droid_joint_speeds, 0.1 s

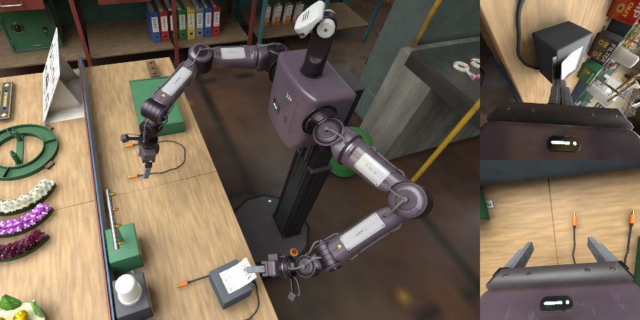R joints 92 13 -109 59 -65 0 -43, 659 -96 135, 26 0 -97, 1 -100 1, 110. L joints 54 107 -108 110 10 21 0, 385 434 106, 69 -40 -60, 68 10 72, 0. Torso joints 834. Base. Camera 658 783 1187, -28 -58 -76, -94 33 9

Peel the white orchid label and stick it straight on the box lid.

[0.00, -0.01, 0.00, -0.03, 0.00, 0.01, -0.01, 0.00, -0.02, 0.39, 0.32, 0.30, -0.30, 0.08, 0.05, 1.00, 0.000, 0.000, 0.000, 0.00]
